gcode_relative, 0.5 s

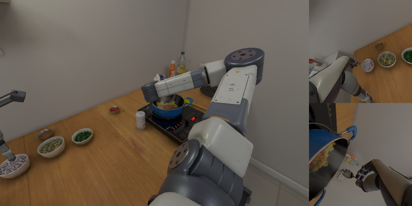R 313 -694 1041, -47 -85 -23, 88 -48 1, 2, tips 15 39 125, 24 55 125, 6 55 125, -11 43 57, -22 41 52. L 619 -84 1012, 0 0 -100, -100 0 0, 96, tips 15 12 123, 21 -106 124, 4 -106 125, -13 -107 122, -28 -104 102. Base. Head -63 33. Camera 91 -79 1342, 38 -75 -55, -89 -46 0

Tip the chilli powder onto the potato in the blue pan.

T1 G91 G1 X0.0 Y0.0 Z0.0 A0.0 B0.0 C0.0 S0.0
